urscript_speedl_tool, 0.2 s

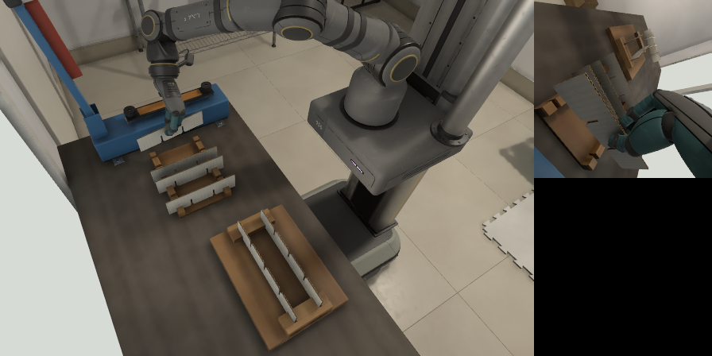R -199 606 582, -30 94 -17, 50 0 -87, 1, tips 12 32 105, 18 44 106, 4 46 105. Base. Camera 1503, 4 80 59, 100 -5 0

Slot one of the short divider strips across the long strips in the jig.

speedl(in_tool([-0.006, 0.001, -0.012, 0.00, 0.00, 0.00]), a=5)
rq_move(254)
set_thumb([0.000, 0.000, 0.000])
set_index([0.000, 0.000, 0.000])
set_middle([0.000, 0.000, 0.000])
set_base([0.000, 0.000, 0.00])
